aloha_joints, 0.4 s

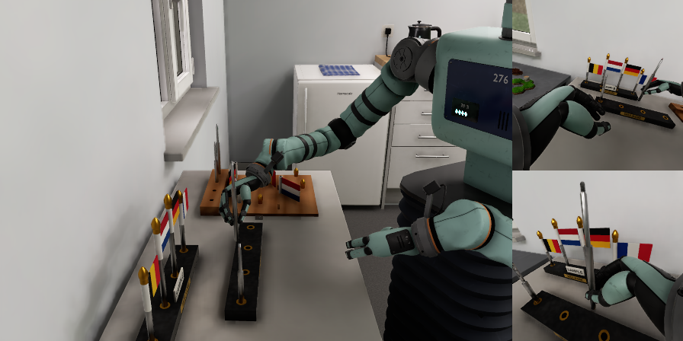R joints 15 40 -17 103 48 -43 80, 536 -223 105, 31 71 -63, 92 -39 1, 5, tips 13 29 105, 20 47 105, 6 47 106. L joints 23 46 -49 129 24 -49 117, 393 33 145, 6 -82 -57, -100 -7 0, 13, tips 13 -26 105, 18 -52 105, 4 -52 105. Torso joints 273. Base. Camera 841 601 589, -37 -85 -38, -92 40 -1
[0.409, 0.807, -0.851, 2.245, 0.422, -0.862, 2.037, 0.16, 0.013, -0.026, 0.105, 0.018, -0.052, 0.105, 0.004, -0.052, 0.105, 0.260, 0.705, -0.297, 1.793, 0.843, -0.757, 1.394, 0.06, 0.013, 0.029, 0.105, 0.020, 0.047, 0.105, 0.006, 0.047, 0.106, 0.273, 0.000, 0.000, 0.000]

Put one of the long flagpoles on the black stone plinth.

[0.410, 0.808, -0.849, 2.250, 0.424, -0.868, 2.039, 0.16, 0.013, -0.027, 0.105, 0.018, -0.052, 0.105, 0.004, -0.052, 0.105, 0.379, 0.629, -0.441, 1.685, 0.868, -0.703, 1.297, 0.00, 0.014, 0.042, 0.101, 0.019, 0.042, 0.104, 0.005, 0.042, 0.103, 0.272, 0.000, 0.000, 0.000]
